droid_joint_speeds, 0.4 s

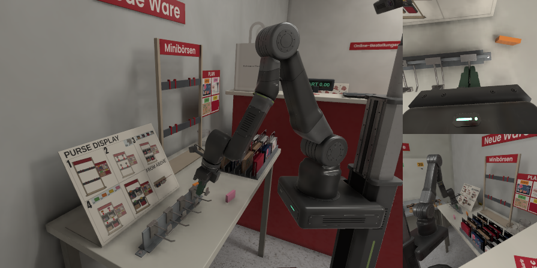R joints -15 40 113 -46 19 88, 524 23 58, 28 -16 -94, -50 -87 0, 3. Torso joints 524. Base. Camera 534 813 524, -2 -96 -29, -100 2 1

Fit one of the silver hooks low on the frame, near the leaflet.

[-0.05, -0.21, -0.10, 0.49, 0.26, -0.49, 1.00, 0.000, 0.000, 0.000, 0.000]
